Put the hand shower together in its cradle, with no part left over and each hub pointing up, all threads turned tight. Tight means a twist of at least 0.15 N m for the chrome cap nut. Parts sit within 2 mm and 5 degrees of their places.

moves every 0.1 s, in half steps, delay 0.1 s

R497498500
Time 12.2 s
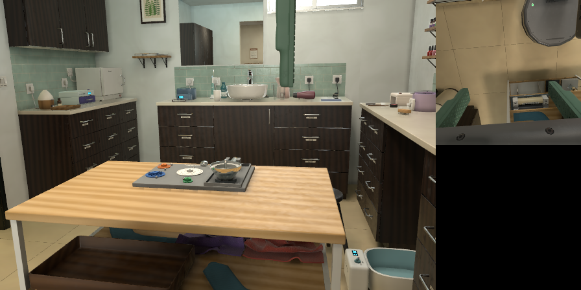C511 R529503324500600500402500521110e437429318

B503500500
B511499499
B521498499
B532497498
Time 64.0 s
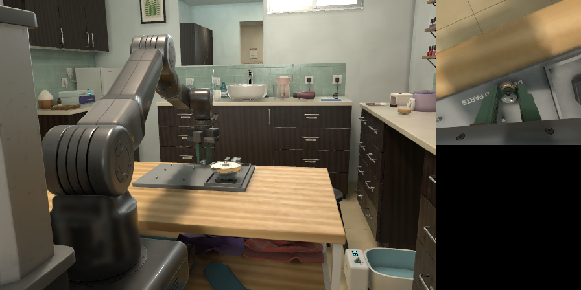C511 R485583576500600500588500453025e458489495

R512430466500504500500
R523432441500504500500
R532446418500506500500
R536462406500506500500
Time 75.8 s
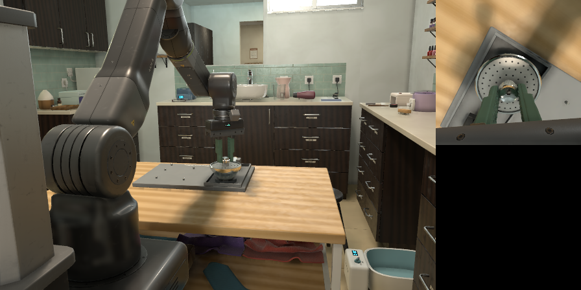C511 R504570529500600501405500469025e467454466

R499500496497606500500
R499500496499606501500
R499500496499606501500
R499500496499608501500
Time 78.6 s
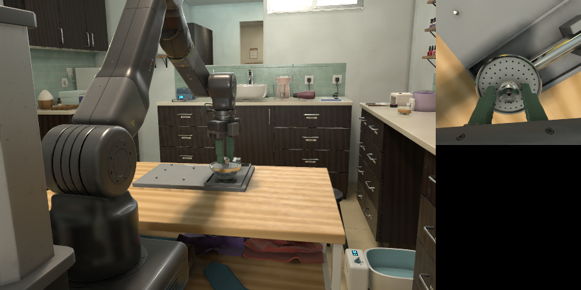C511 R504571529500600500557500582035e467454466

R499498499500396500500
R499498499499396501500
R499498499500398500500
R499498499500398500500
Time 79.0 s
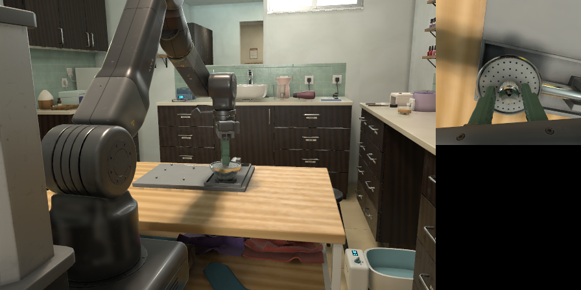C511 R504571529500600500482500598035e467454466

R500498497500396500500
R500500497500396500500
R499500499500396500500
R499498499500396500500
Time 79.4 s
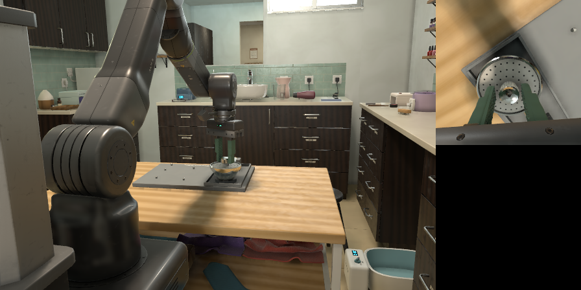C511 R504571528500600500418500557035e467454466

R499498499500396500500
R499498499500398500500
R499498499500398500500
R500498497500396500500
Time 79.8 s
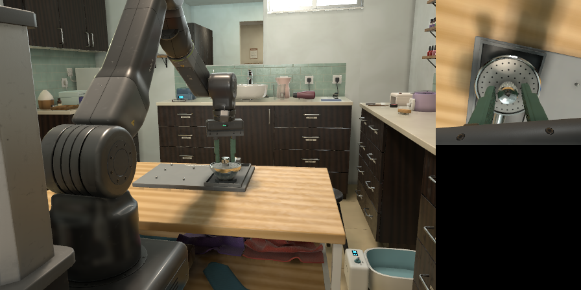C511 R503571529500600500402500483035e467454466

R500498497500396500500
R499498499500396500500
R500498500500396500500
R499500499500396500500
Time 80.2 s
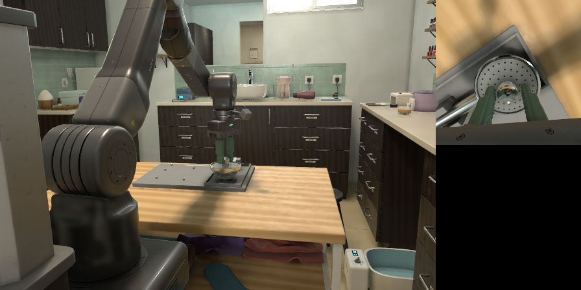C511 R504571529500600500443499418035e467454466

R500500497501404499500
R499498499501440499500
hold
hold
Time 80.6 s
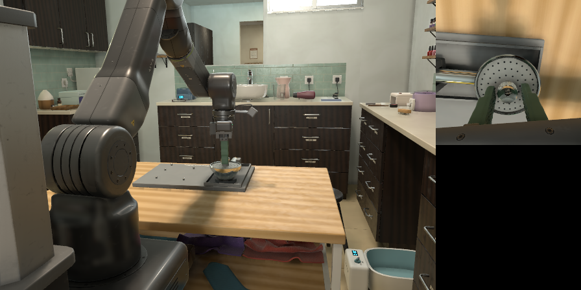C511 R504571529500600500496500400035e467454466

R500500497500500500465
hold
hold
hold
hold
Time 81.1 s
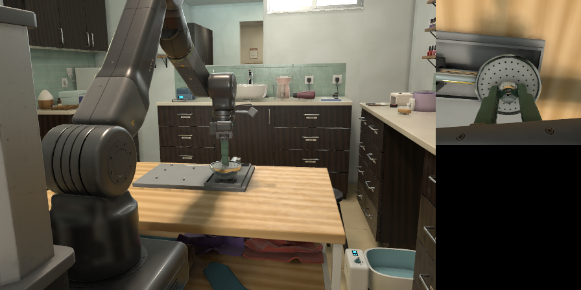C511 R504571529500600500496500400026e467454466

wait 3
R500498497500544500500
R500498497500588500500
R500498497500602500500
R500498497500602500500
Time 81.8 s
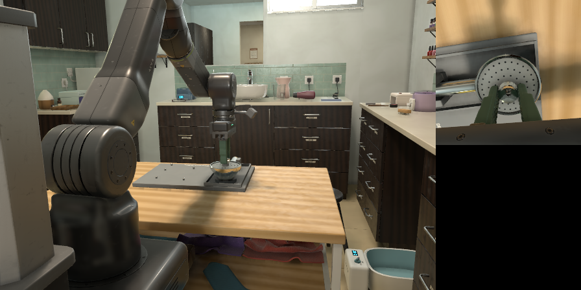C511 R504571529500600500473500404025e467454466

R500498497500604500500
R500498497500604500500
R500498497500604500500
R500498497500604500500
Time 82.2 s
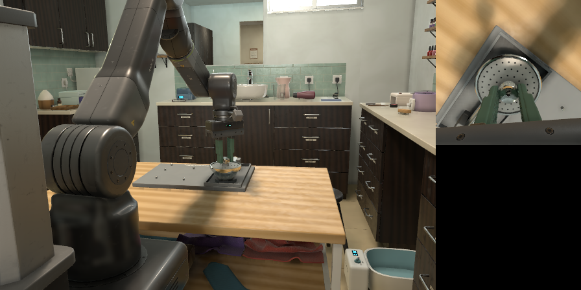C511 R504571529500600500409500459025e467454466

R500498497500604500500
R500498497499604499500
R499498496497602500500
R499498496499602501500
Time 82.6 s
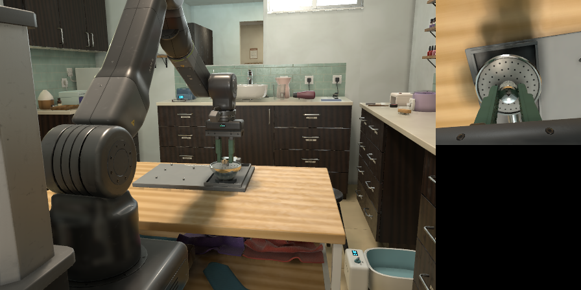C511 R504571529500600500407500536025e467454466

R499498496500604500500
R499498496500604500500
R499498496499604501500
R497498497499604501500
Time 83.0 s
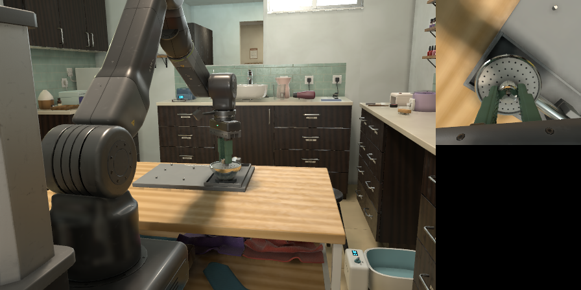C511 R504571529500600501459499591025e467454466

R497498497497604500500
R497498497499602501500
R499498496500602500500
R499498496500604500500
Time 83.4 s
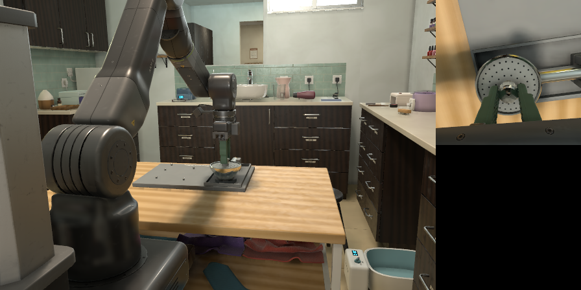C511 R504571529500600500535500594025e467454466

R497498497499604501500
R497498497499604501500
R497498497499604501500
R497498497499596501510
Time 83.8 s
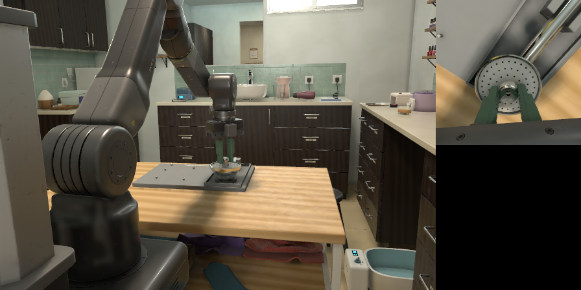C511 R504571529500600500591500541025e467454466

R497498497500560500500
hold
R499498499499502501500
R500498497499492501500
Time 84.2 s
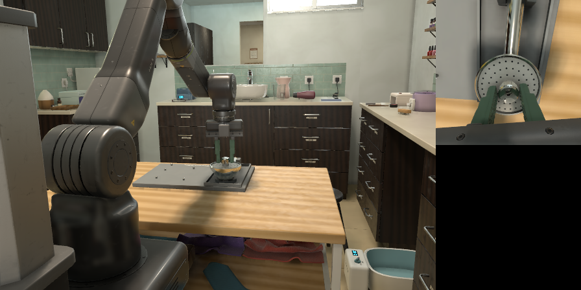C511 R504571529501600500600499496036e467454466

R500500497500456500500
R499498499500418500500
R500498500500400500500
R500498500500396500500
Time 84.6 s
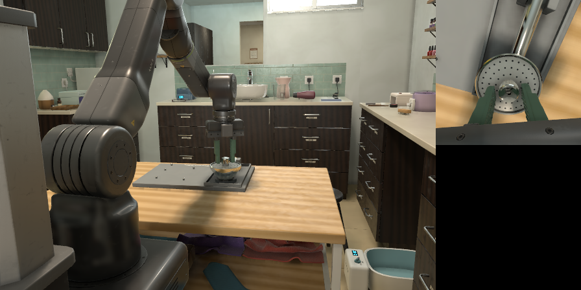C511 R504571528500600500596500528035e467454466

R499498499500396500500
R499498499500398500500
R499498499500398500500
R500498497500396500500
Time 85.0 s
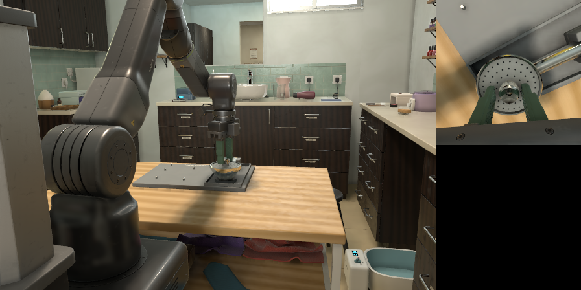C511 R504571529500600500557500582035e467454466

R500498497500396500500
R499498499500396500500
R499500499500396500500
R499500499500396500500
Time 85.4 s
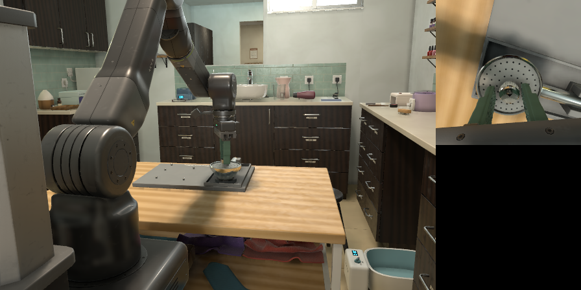C511 R504571529500600500472500596035e467454466

R500498497500398500500
R500498497500398500500
R499498499500396500500
R499500499500396500500
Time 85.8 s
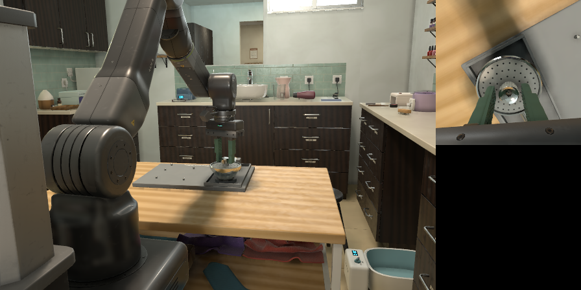C511 R504571528500600500413500549035e467454466

R499498499500396500500
R500498497500396500500
R499498499500396500500
R499500499500398500500
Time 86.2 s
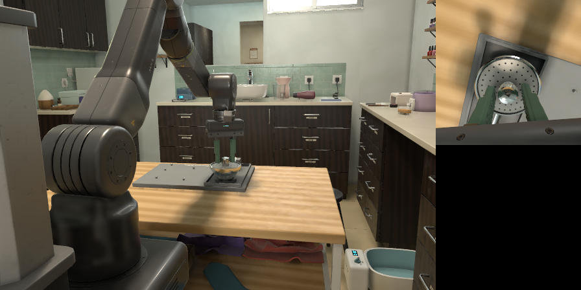C511 R504571528500600500404500472035e467454466

R500498500500398500500
R501498499500396500500
R500498497500396500500
R499498499501404499500
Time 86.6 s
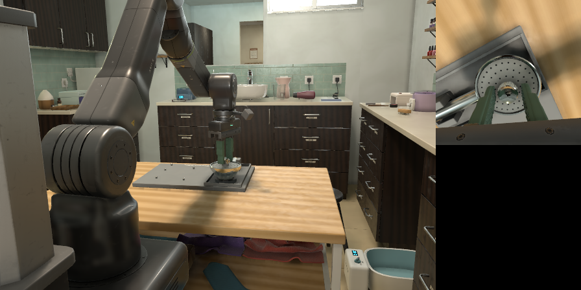C511 R504571529500600500452500413035e467454466

R499498499501440499500
R499498499500478500500
hold
R499500499500502500465
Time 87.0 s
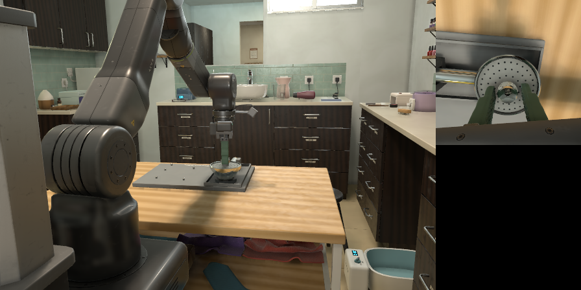C511 R504571529500600500496500400035e467454466

hold
hold
hold
hold
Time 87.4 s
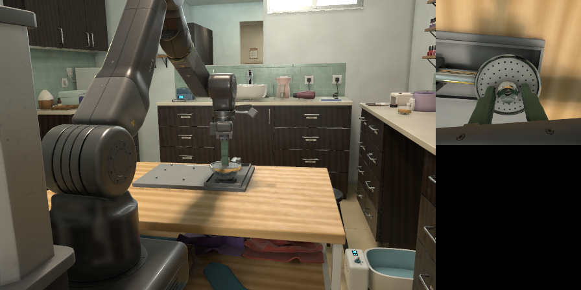C511 R504571529500600500496500400028e467454466

R500498497
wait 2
R500498497500544500500
R500498497500588500500
R500498497500602500500
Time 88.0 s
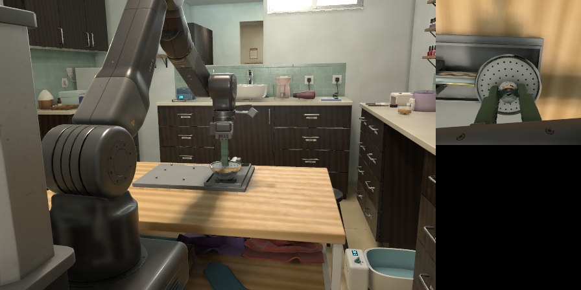C511 R504571529500600500483500402025e467454466

R500498497500604500500
R500498497499604499500
R500498497499604499500
R499498496500604500500
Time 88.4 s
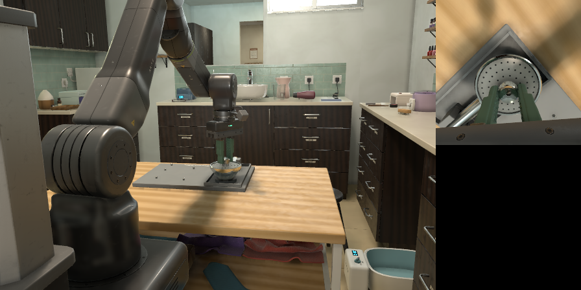C511 R504571529500600500418500443025e467454466

R499498496500604500500
R499498496499604501500
R499498496497604500500
R499498496497604500500
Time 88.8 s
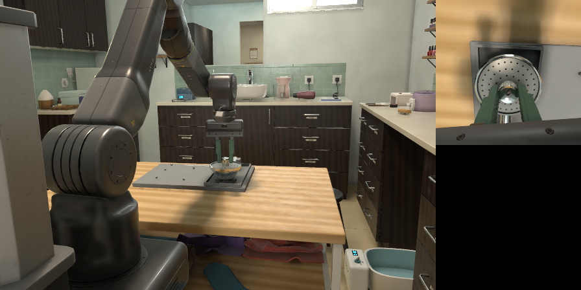C511 R504571529500600501402500518025e467454466

R499498496500604500500
R499498496500606500500
R499498496499606501500
R497498497499604501500
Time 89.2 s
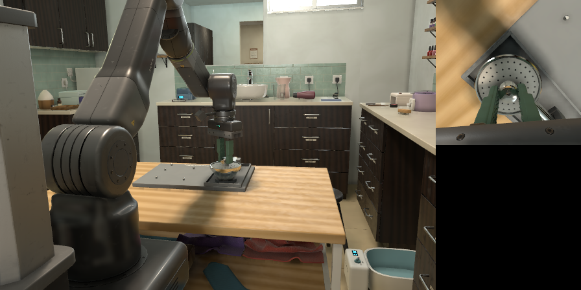C511 R504571529500600501436500576025e467454466

R497498497499602501500
R497498497499592501500
R499498496500578500500
R499498496500568500500
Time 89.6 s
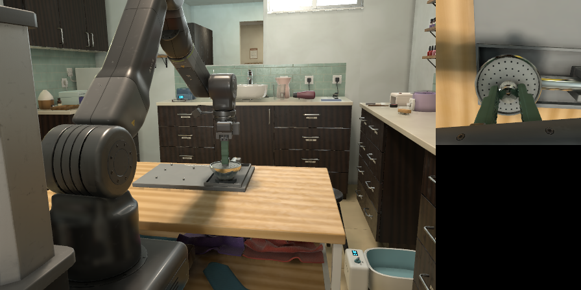C511 R504571529500600500515500599025e467454466

R499498496499562501500
R499498496499556501500
R499498496500552500500
R497498497500546500500
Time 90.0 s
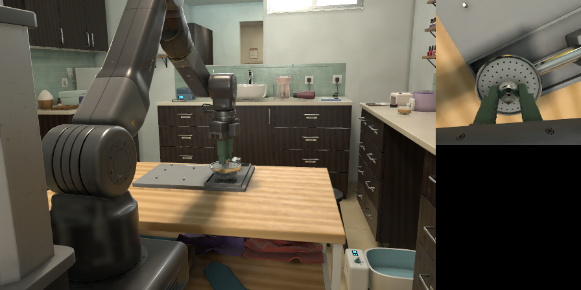C511 R504571529500600500557500582027e467454466

R497498497500538500500
R500498497500530500500
R500498497500524500500
R500498497499516499500
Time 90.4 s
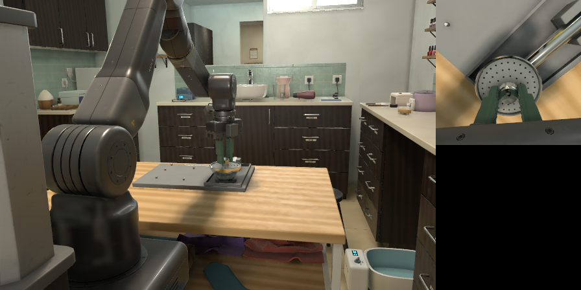C511 R504571529500600501578500562026e467454466

hold
hold
R500498497499500501519
hold
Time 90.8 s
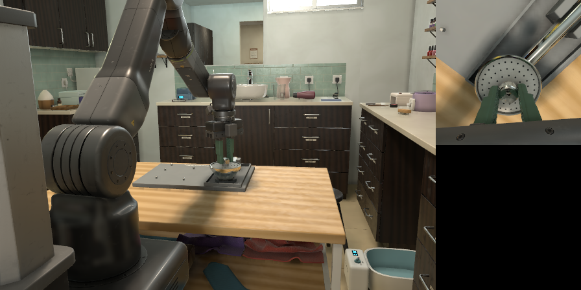C511 R504571529501600500582499557026e467454466

R499498496500502500500
hold
hold
hold
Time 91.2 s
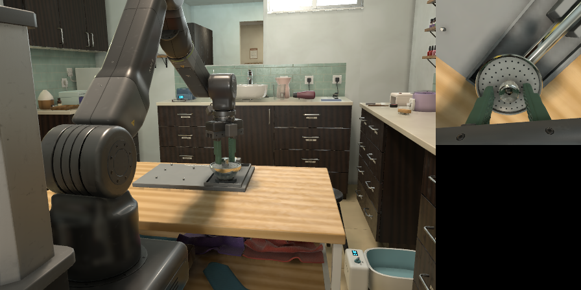C511 R504571528500600500582500557045e467454466

hold
hold
R499484499
R499468499501500501525
R496448496510500507500
